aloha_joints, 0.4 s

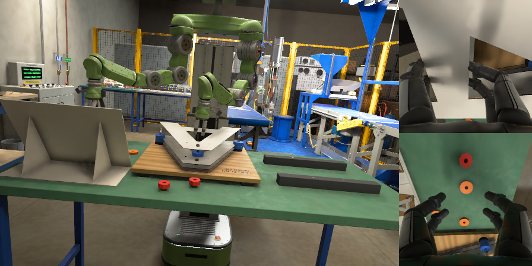R joints 47 5 62 41 128 137 -98, 416 -551 159, -1 0 -100, -100 0 1, 72, tips 18 -44 147, 18 44 147, -18 44 147, -18 -44 146. L joints -31 -5 50 66 119 161 -36, 402 -43 122, -19 -7 -98, 98 -2 -19, 69, tips 19 3 139, 18 -82 143, -18 -80 144, -18 3 140. Torso joints 832. Base. Camera 1656 -20 402, -98 -2 -21, -4 100 8
[-0.542, -0.091, 0.867, 1.155, 2.082, 2.802, -0.636, 0.54, 0.019, 0.003, 0.139, 0.018, -0.082, 0.143, -0.018, -0.080, 0.144, -0.018, 0.003, 0.140, 0.812, 0.082, 1.076, 0.717, 2.233, 2.392, -1.714, 0.57, 0.018, -0.044, 0.147, 0.018, 0.044, 0.147, -0.018, 0.044, 0.147, -0.018, -0.044, 0.146, 0.832, 0.000, 0.000, 0.000]

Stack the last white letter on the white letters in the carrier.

[-0.540, -0.090, 0.848, 1.180, 2.091, 2.780, -0.623, 0.43, 0.019, -0.012, 0.128, 0.018, -0.065, 0.150, -0.018, -0.063, 0.151, -0.018, -0.007, 0.134, 0.812, 0.079, 1.078, 0.718, 2.234, 2.392, -1.715, 0.58, 0.018, -0.045, 0.147, 0.018, 0.044, 0.147, -0.018, 0.044, 0.147, -0.018, -0.044, 0.146, 0.832, 0.000, 0.000, 0.000]
